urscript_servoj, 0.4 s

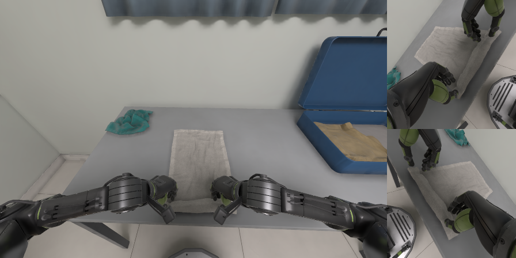R joints 39 46 -65 143 33 -86 55, 302 -92 820, -11 1 -99, 88 47 -9, 21, tips 15 29 124, 21 64 125, 4 65 125, -13 65 122, -27 67 109. L joints 40 45 -65 143 34 -87 54, 304 89 821, -11 1 -99, -87 48 10, 20, tips 15 -29 124, 21 -64 125, 4 -65 125, -12 -65 121, -28 -67 110. Torso joints 368. Base. Head 0 42. Camera 105 0 1343, 74 0 -67, 0 -100 0
servoj([0.6805, 0.8079, -1.1344, 2.5005, 0.5736, -1.4972, 0.9588]) # right
rq_move(200) # right
set_thumb([0.015, 0.029, 0.124]) # right
set_index([0.021, 0.064, 0.125]) # right
set_middle([0.004, 0.065, 0.125]) # right
set_ring([-0.013, 0.065, 0.122]) # right
set_little([-0.027, 0.067, 0.109]) # right
servoj([0.6968, 0.7884, -1.1402, 2.4886, 0.5884, -1.5137, 0.9455]) # left
rq_move(201) # left
set_thumb([0.015, -0.029, 0.124]) # left
set_index([0.021, -0.064, 0.125]) # left
set_middle([0.004, -0.065, 0.125]) # left
set_ring([-0.012, -0.065, 0.121]) # left
set_little([-0.028, -0.067, 0.110]) # left
set_torso([0.368])
set_base([0.000, 0.000, 0.0000])
set_head([-0.0003, 0.7334])

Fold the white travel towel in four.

servoj([0.6878, 0.8064, -1.1289, 2.4945, 0.5845, -1.4967, 0.9546]) # right
rq_move(172) # right
set_thumb([0.015, 0.023, 0.124]) # right
set_index([0.021, 0.070, 0.125]) # right
set_middle([0.004, 0.070, 0.125]) # right
set_ring([-0.013, 0.071, 0.122]) # right
set_little([-0.027, 0.073, 0.109]) # right
servoj([0.7033, 0.7873, -1.1340, 2.4816, 0.5997, -1.5122, 0.9400]) # left
rq_move(171) # left
set_thumb([0.015, -0.023, 0.124]) # left
set_index([0.021, -0.070, 0.125]) # left
set_middle([0.004, -0.071, 0.125]) # left
set_ring([-0.012, -0.071, 0.121]) # left
set_little([-0.028, -0.073, 0.110]) # left
set_base([0.000, 0.000, -0.0001])
